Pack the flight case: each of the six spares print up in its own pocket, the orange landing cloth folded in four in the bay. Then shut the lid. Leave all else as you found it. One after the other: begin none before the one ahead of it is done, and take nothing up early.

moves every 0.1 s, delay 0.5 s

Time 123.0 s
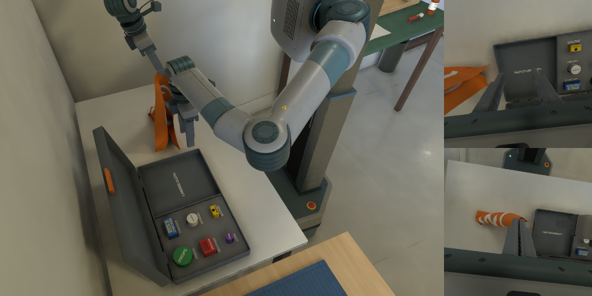C548 R451664484529595512539500408002e452568552 L473700440500600500539500408059e528634375

R481520547500499502500e491521540
R482523545499500502500e491527541
R482526543499500503500e493527541
R484530541499500504500
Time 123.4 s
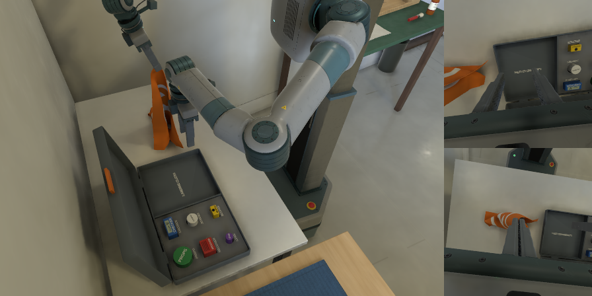C548 R445670498529595512539500408002e449570564 L473700440500600500539500408059e528634375

R484533540498500505500
R485536538498500506500e498527537
R485536537498500506500e499530537
R486537537498500506500
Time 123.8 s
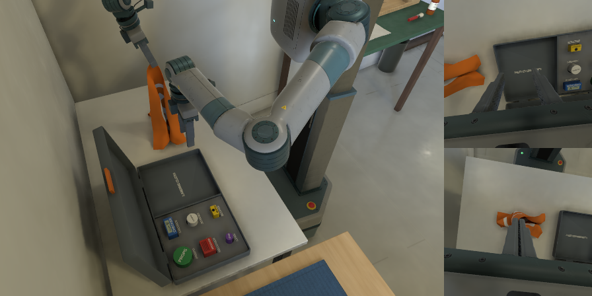C548 R438677512527596511539500408002e446578579 L473699440500600500539500408059e528634375

R485536536498500506500
R487532532498500505500e503525530
R490525526498499505500e503526527
R494516517
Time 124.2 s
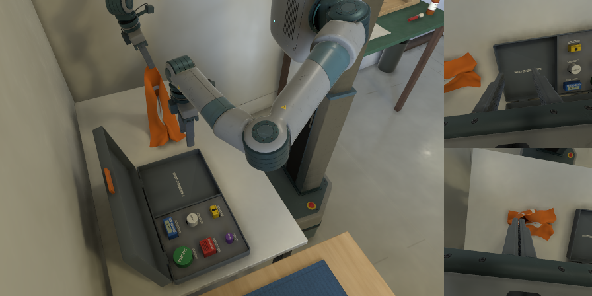C548 R434687524522597509539500408002e445583588 L473699440500600500539500408059e528634375

hold
R500502503500500501500
hold
hold
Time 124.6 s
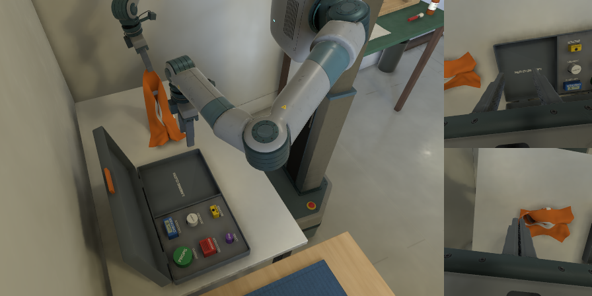C548 R429699535516598507539500408002e446592600 L473699440500600500539500408059e528634375

R501499500
hold
hold
R501499499
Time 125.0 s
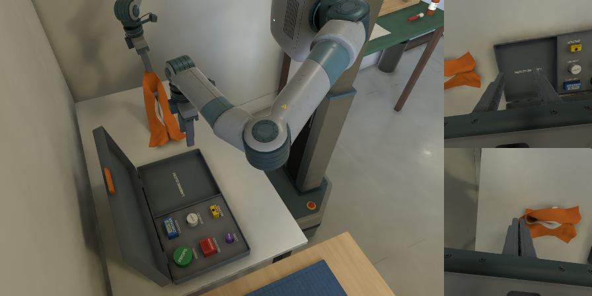C548 R427702538514599506540500408002e447597605 L473699440500600500539500408059e528634375

hold
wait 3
L500502506500507500475
L498505513500516500500
L497509523500527500500
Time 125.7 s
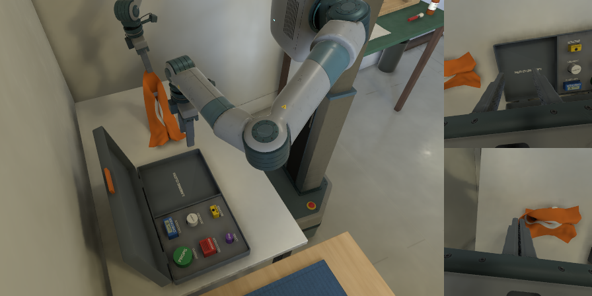C548 R427702538514599506540500408002e446597604 L473699440500600500539500408059e528634375

L495511529500534500500
L495513533500539500500
L494514535500541500500
L494514535500542500500
L494514535500542500500e475503525
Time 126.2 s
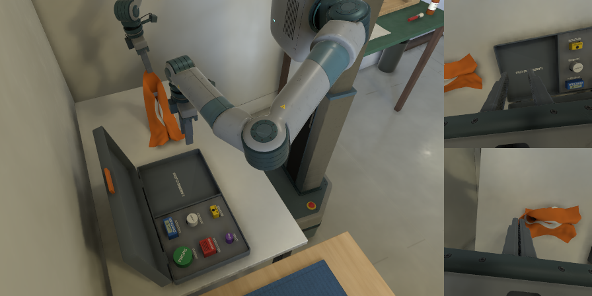C548 R427702538514599506540500408002e446597604 L473700442500600500533500406034e527634376

L494514534500542500500e476503525
L495514534500542500500e476502526
L495514535500542500500e477502526
L494514535500541500500
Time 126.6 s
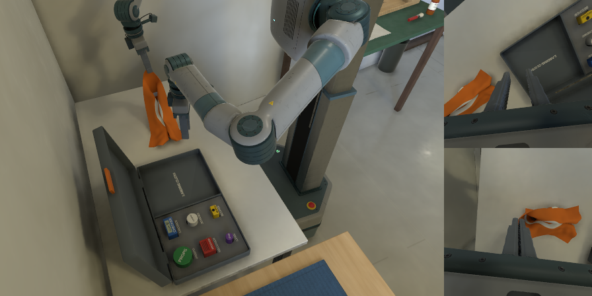C548 R427702538514599506540500408002e446597604 L471704452500600500492500400034e520636382

L494515535501541500500
L494515534501541500500
L494518534501542500500
L494522534500542501500
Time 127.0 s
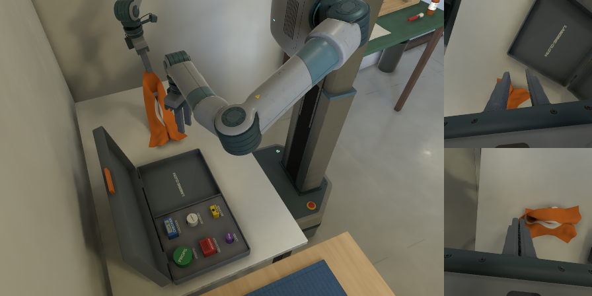C548 R427702538514599506540500408002e446597604 L468710463500600500447500415034e512637390

L495532532500540501500
L496540530500536501500
L497542521500526500500
L499538513501516500500
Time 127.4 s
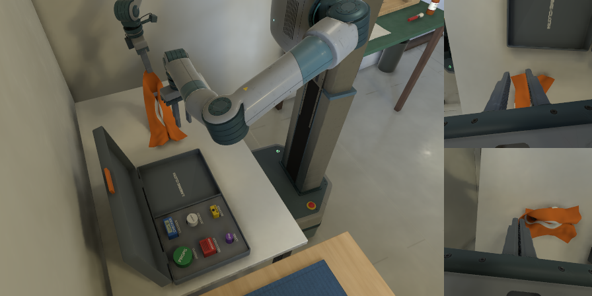C548 R427702538514599506540500408002e446597604 L466715474501600500414501449034e505638400

L500525505
L501513501501503501500
hold
hold
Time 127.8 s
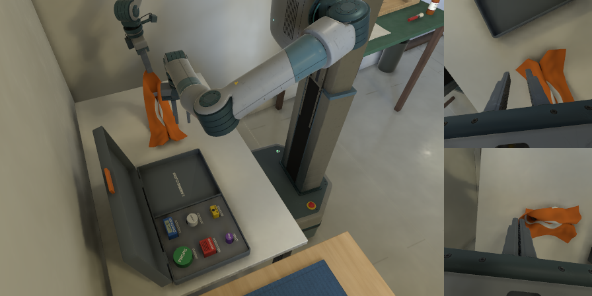C548 R427702538514599506540500408002e447597604 L464726486501600499400501496034e499644412

hold
hold
hold
L502499499
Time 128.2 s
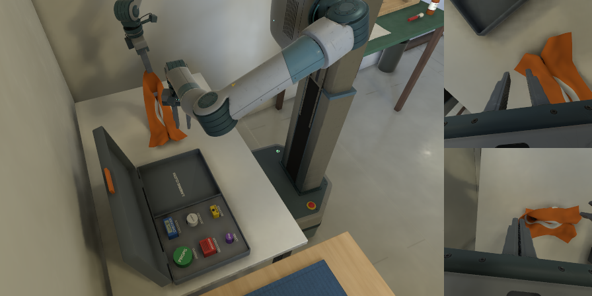C548 R427702538514599506540500408002e446597604 L463734489501600500400501506034e499647414

L502498498
hold
L502499499
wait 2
L500507501500498501500e499502504
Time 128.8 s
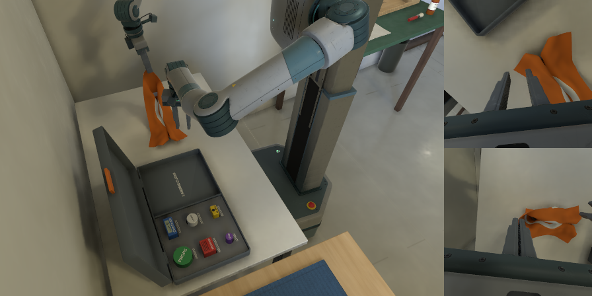C548 R427702538514599506540500408002e447597604 L463735489500600500400500507034e499647414

L500516502500497501500
L500526502500496501500
L500532502500497501500
L500531501
L500525501500499501500
L501516500
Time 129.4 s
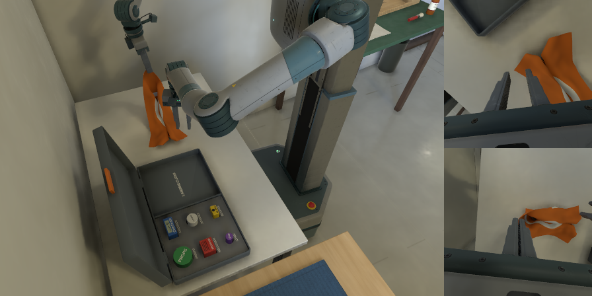C548 R427702538514599506540500408002e447597604 L464735488500600500400500506034e499648414

L501507500
hold
hold
hold
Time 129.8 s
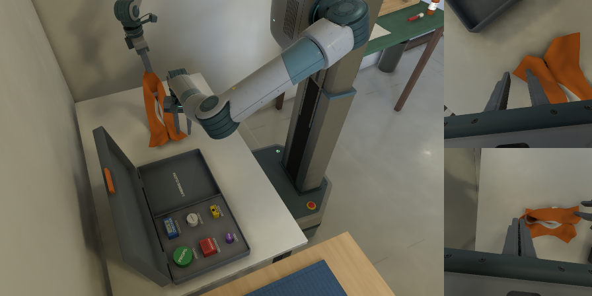C548 R427702538514599506540500408002e446597604 L463744489499600500400499502034e500653417

L502503499500500500490
L502503499500500500490
L503503499500500499490
L503503499500500499490
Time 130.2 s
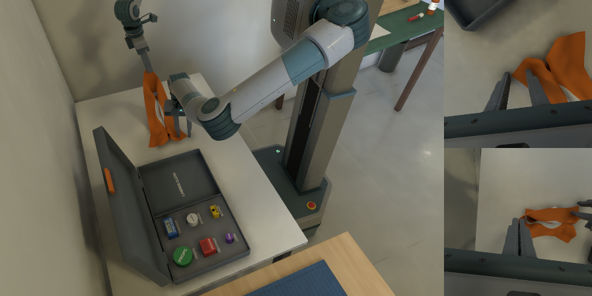C548 R428702538514599506540500408002e446597604 L463748489498600500400498502034e501655418

L503503499500500499492
L504503499500500499493
hold
hold
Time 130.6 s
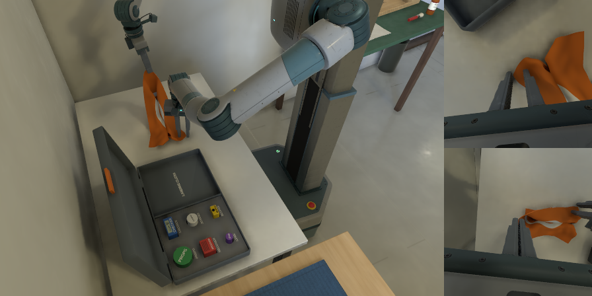C548 R427702538514599506540500408002e446597604 L462748490498600500400498502017e501655417

hold
hold
hold
hold
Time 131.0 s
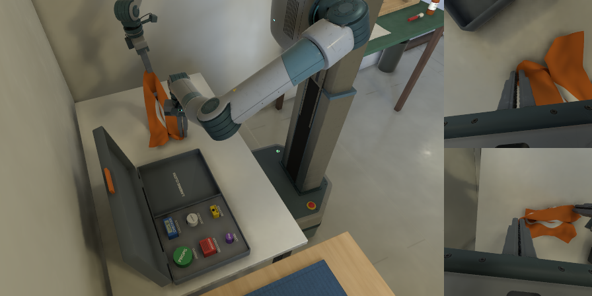C548 R427702538514599506540500408002e446597604 L462748490498600500400498502006e501655417

L503503499
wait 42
L503502499
L503501499
hold
L503500499500500500495
hold
hold
hold
hold
hold
hold
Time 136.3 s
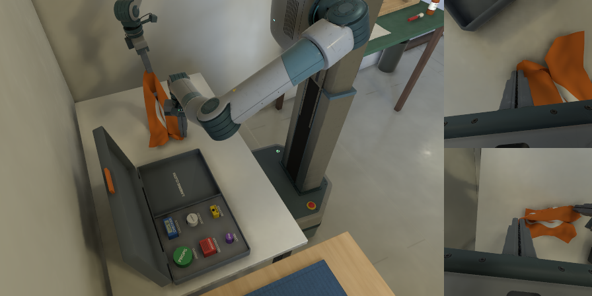C548 R427702538514599506540500408002e446597604 L463748490498600500400498502002e501655417

R498493499500503500500 L503498499
R495486498500507501500 L502493499
R490476496499513501500 L502481499
R487468495499518502500 L499466498
R483462494499522502500 L495451495
R480459493500526503500 L490440492500499499500
R478460493500528503500e502480495 L485436489
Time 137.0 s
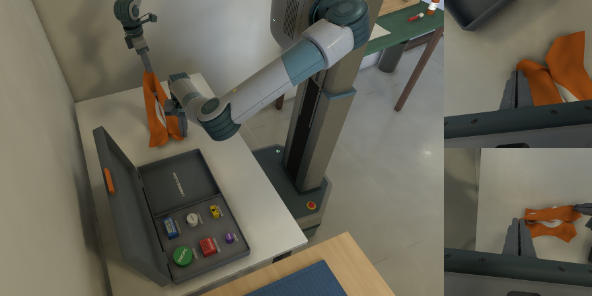C548 R427701538514599506538500408002e446597604 L463747490498600500400498502002e501655417

R477462492500529503500 L481434486
R477465493500529503500 L478435485500499499500
R477468493500529503500 L476436483e492458492
R476470493501529503500 L474437482
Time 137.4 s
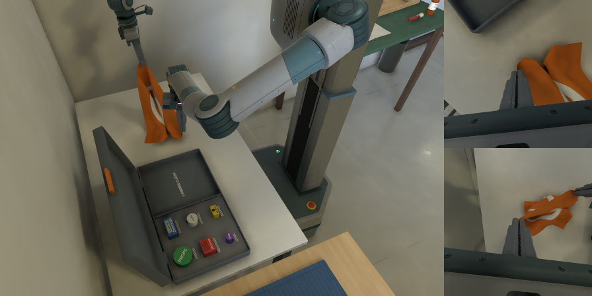C548 R422691536513599502519500402002e448593606 L462736489498600500400498502002e500650415

R477472493501529503500 L471438480500498500500
R476473492501530503500 L469440479
R477475493501530503500 L467442477500498500500
R477477493501529503500e498489481 L466444476
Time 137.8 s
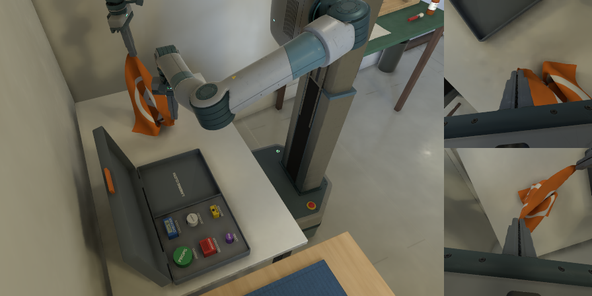C548 R413678534510600498482500402002e449585605 L454713484499600500400499500002e497634410

R477478494502529503500e499487479 L464446475499498500500
R477479494502529503500 L463447474499498500500
R477479493502529503500 L462447474499498500500
R477480494502528502500 L462447473500498500500
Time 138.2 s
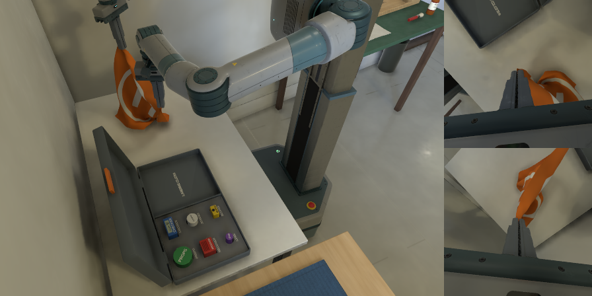C548 R405669532506600497450500413002e449580602 L444693477500600500400500499002e495622409

R479481494502527502500 L463449474500498500500e490468519
R483484496502523502500 L468456478
R488488496502517502500 L475465482
R494493498501510501500 L486478489
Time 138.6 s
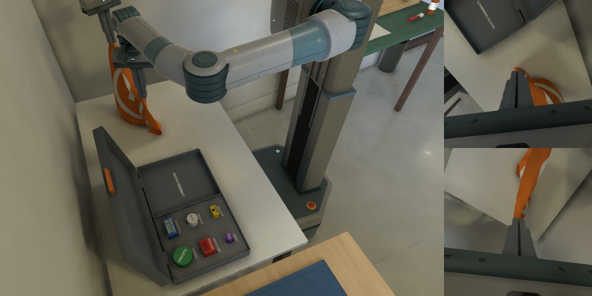C548 R398664530503600497428500431002e449577597 L433678470500600500400500497002e494614410

hold
hold
L501499499500499500500
hold
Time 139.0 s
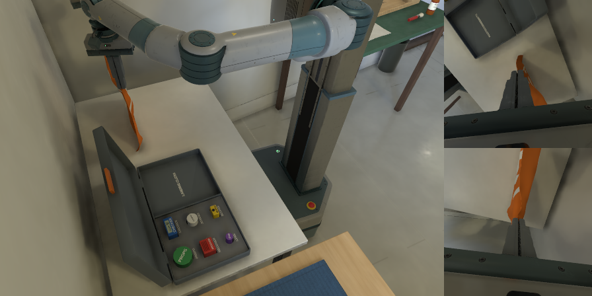C548 R391658528500600499411500455002e448574591 L421662462501600500400501495002e491603414

hold
hold
hold
hold
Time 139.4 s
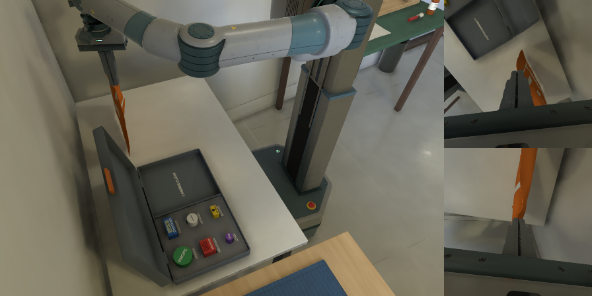C548 R389657528500600499408500460002e448573589 L418658460501600500400501495002e491600416

R502498499
hold
hold
hold
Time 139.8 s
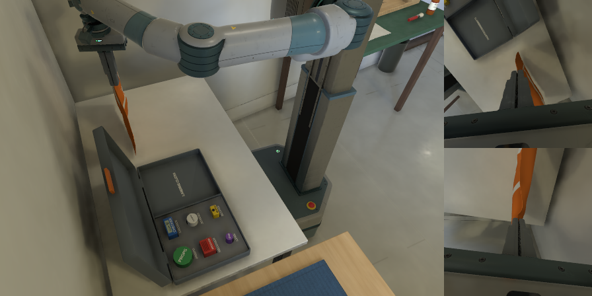C548 R389657528500600499408500460002e448573589 L418658460501600500400501494002e491600416

R502499499500501500500
R505502500 L505501501
R512510503 L512509504
R522520507501500500500e499513514 L523518509500501501500
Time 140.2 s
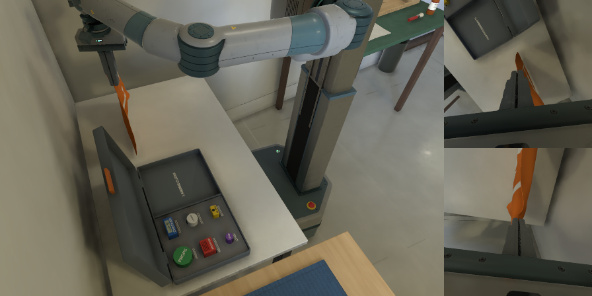C548 R389657528500600499408500460002e448573589 L418658460501600500400501494002e491600416

R535528513e500517526 L536526514
R545532517e503515533 L547529518
R552531520e506509536 L553530521e511519479
R555530522e507510536 L555530523e510518482
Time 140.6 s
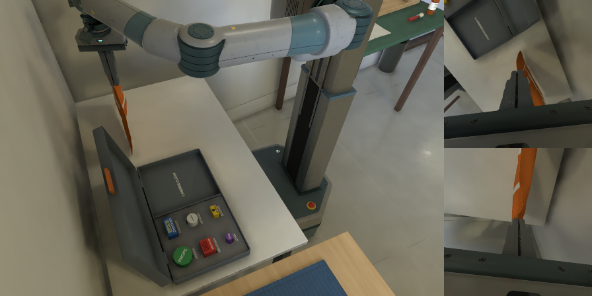C548 R390657528500600499408500461002e448573589 L418659460501600500400501494002e491600416

R556531522e507519539 L555531522
R555533522 L555534522
R554536521 L553537521
R552538521 L552539521
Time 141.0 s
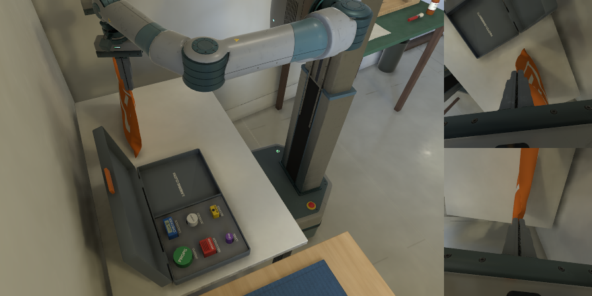C548 R400667532499600500408500461002e449576597 L429667465499600499400499495002e493605410

R552540520e505531527 L551541520
R552542520 L552542520
R551542520 L551542521
R551543521e507536525 L551543521
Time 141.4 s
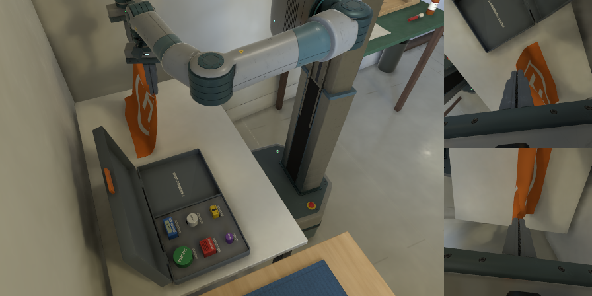C548 R418678540499600500408499461002e452580611 L447678472499600500400499495002e497611404

R551542521e508538524 L550543520
R551543520500501499500 L550543520
R550542520 L550542520
R551540520e511539519 L551541520e502525507
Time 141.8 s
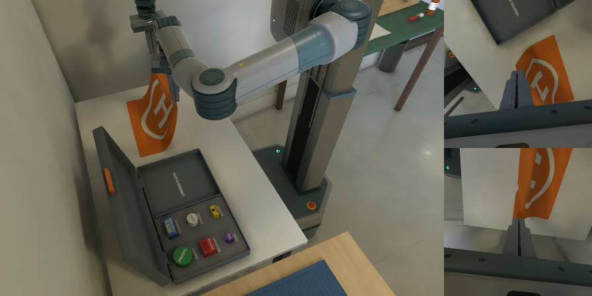C548 R435691546500600500408500461002e454589621 L463692479499600500400499495002e499620402

R551537521 L552538520e503533515
R551532520 L550532520
R545525518 L546525519
R537517514 L536517515
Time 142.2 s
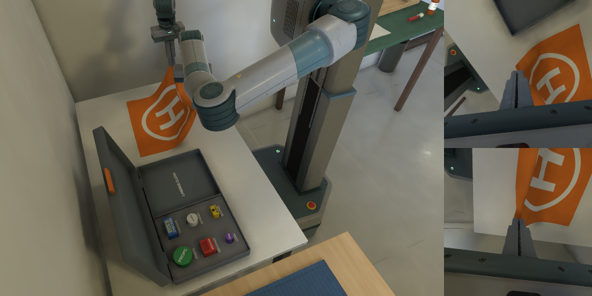C548 R453707554500600500408500461002e458603630 L481708487500600500400500495002e500634405

R523509509 L523510509
R512504504
hold
hold
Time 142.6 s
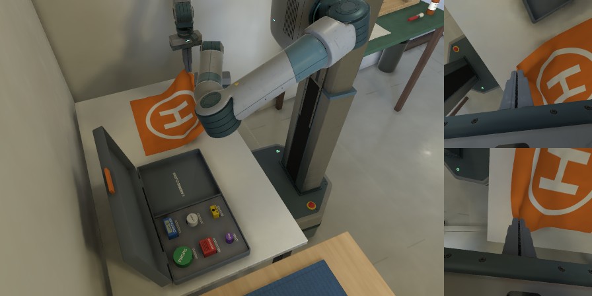C548 R467718560500600500408500462002e461612635 L495718493500600500400500495002e501642408

hold
hold
hold
hold
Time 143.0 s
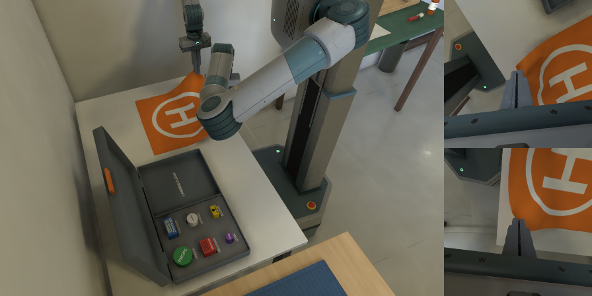C548 R474721563500600500408500462002e463617638 L502722496500600500400500495002e501649412

R491497495 L491497495
R479496490501500499500 L479496490500500499500
R462494483e485488481 L462493483501500498500
R450492478501500498500e481485473 L450492478501500497500
R442491475501500498500 L442490475502500497500
R440491473501500497500 L440491474502500497500
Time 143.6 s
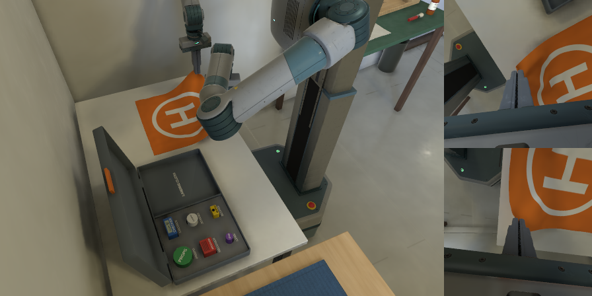C548 R474721563501600500408501462002e464617638 L502722496500600500400500495002e501649412

R440495473501500496500 L439494474502499497500
R440500474502500495500 L439499474502500496500
R441508474503500494500e477506451 L440507474503500494500
R443516475503500493500e477513445 L442516475503500493500
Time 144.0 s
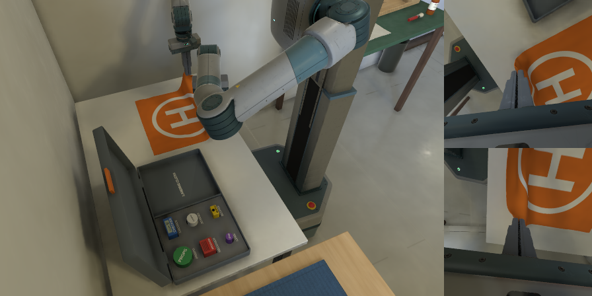C548 R462720558503600501408503461002e460614634 L490720491503600500400503495002e501644408

R445523475504500492500 L445523476504499492500
R448528478504500491500 L448528477504500491500
R454531480504500492500 L454532479504500491500
R461534483504500492500 L461535483504500492500
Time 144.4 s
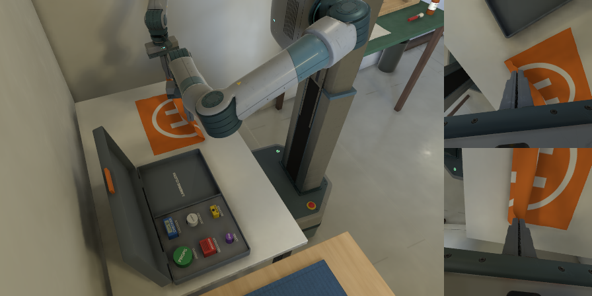C548 R439720549509599504408510461002e451612619 L467719481509600503401510496002e501638405

R469536486503500493500 L469537487503500493500
R476536489503500494500 L475537489502500494500
R481534492503500495500 L481535491502500495500
R486529494503500496500 L486530493501500496500
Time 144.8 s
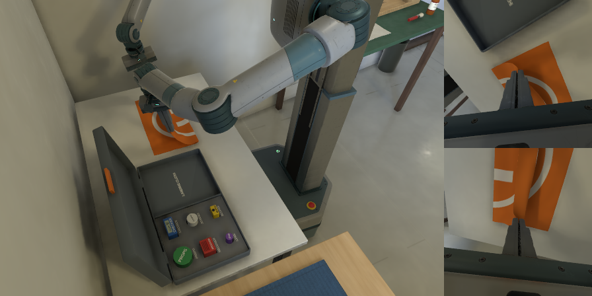C548 R423727542519598508410520462002e446617605 L451726475519598507402519496002e499640410

R491519496 L492520496501500497500
hold
R500503500501500500500
hold
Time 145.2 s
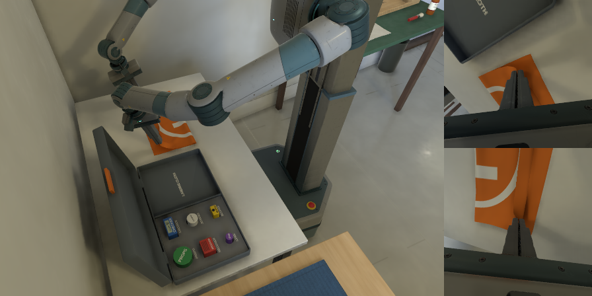C548 R412739537528595511412530463002e444629586 L440739470528595512404529497002e495647424

hold
R502498500
hold
R502498500500500500540 L502498500500500500540
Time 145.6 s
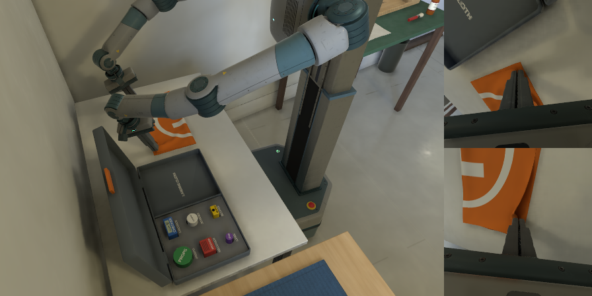C548 R409745536531594513413533464002e445638574 L436745469532594513405532497002e492651438

R502495500500500500540 L503495500500500500540
R502492500500500500540 L503492499500500500540
R502489500500500500532 L502489499500500500533
R500487500 L501488499
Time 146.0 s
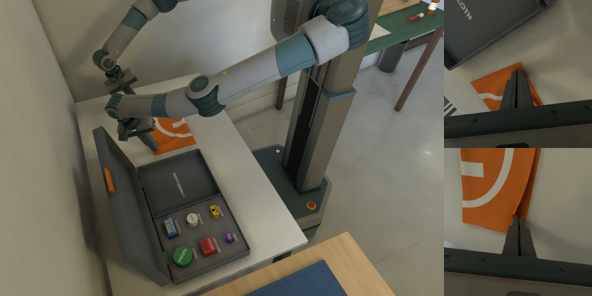C548 R409745536531594513413534464002e446638574 L436745469532594513405532497002e492651438

R497479498 L497479498
R494469498500501500500 L494470498500498501500
R493455501499509502500 L491462505499488503500e496481483
R494446509499518504500e494463533 L491461515498476504500e499480476
